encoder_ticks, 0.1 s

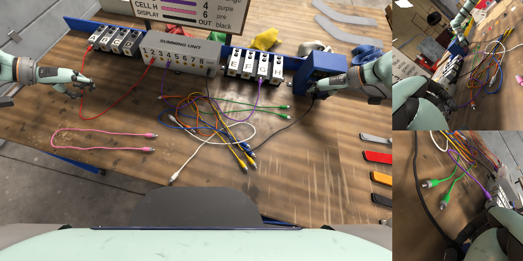R joints 35 68 -29 70 133 -82 -63, 501 -429 39, 15 -3 -99, 24 97 1, 2, tips 18 28 90, 15 47 92, 6 38 53. L joints 17 66 -1 100 140 -88 -33, 430 319 143, 9 -28 -95, -28 91 -30, 13, tips 14 -21 90, 14 -58 91, 5 -36 62. Torso joints 273. Base. Head 0 57. Camera 109 0 530, 46 0 -89, 0 -100 0
2442,2822,1722,2846,3564,1115,1330,2,18,28,90,15,47,92,6,38,53,2245,2797,2033,3188,3635,1051,1672,13,14,-21,90,14,-58,91,5,-36,62,273,0,0,2048,2049,2700

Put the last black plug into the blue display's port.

2455,2815,1721,2833,3553,1116,1325,0,19,47,78,20,29,78,6,38,52,2245,2797,2034,3188,3635,1051,1672,13,14,-21,90,14,-58,91,5,-36,62,273,0,0,2048,2049,2699
